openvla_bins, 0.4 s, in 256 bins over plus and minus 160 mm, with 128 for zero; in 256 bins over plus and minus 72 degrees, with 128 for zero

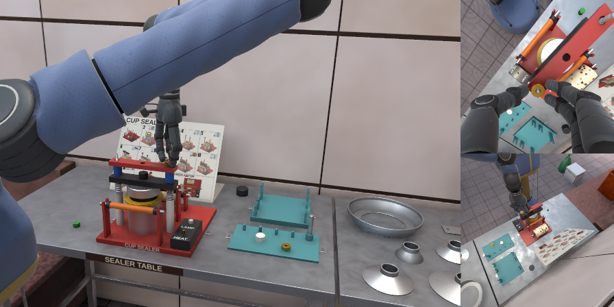R -178 10 1179, -4 95 32, -43 -30 85, 30, tips 0 -28 177, 15 25 178, -15 25 178. Base. Camera 659, 4 -95 -32

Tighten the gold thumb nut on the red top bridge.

129 128 129 130 60 105 51 128 129 128 128 128 128 128 128 128 128 128 128
